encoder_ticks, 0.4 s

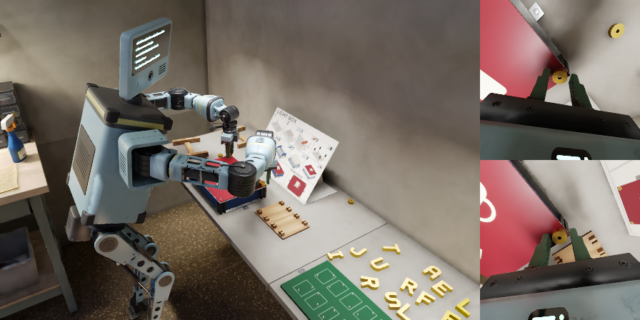R joints 105 51 -85 98 85 -91 161, 516 -294 948, 0 -1 -100, 91 -43 0, 35. L joints 109 8 -91 78 -92 88 -161, 517 -9 949, 0 0 -100, 78 63 0, 35. Torso joints 446. Base. Camera -266 -1352 1842, 46 73 -51, 85 -53 1
3243,2631,1085,3158,3019,1016,3882,35,3294,2140,1016,2936,1000,3054,212,35,446,0,0,2048

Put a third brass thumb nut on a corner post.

3265,2630,1103,3155,3042,982,3852,35,3317,2141,1032,2938,1019,3077,247,35,446,0,0,2048
